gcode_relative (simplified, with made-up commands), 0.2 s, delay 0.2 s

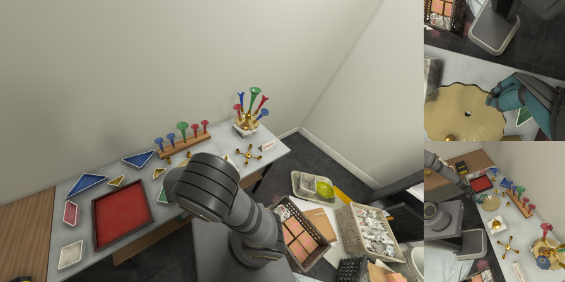R 353 208 80, 84 -23 -50, -48 13 -87, 0, tips 14 36 104, 18 45 105, 4 45 105. Camera 36 184 768, 63 -16 -76, -21 -98 3

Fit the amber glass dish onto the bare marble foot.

G91 G1 X11.2 Y-27.7 Z27.7 A-1.2 B-2.0 C-6.1 S0.0
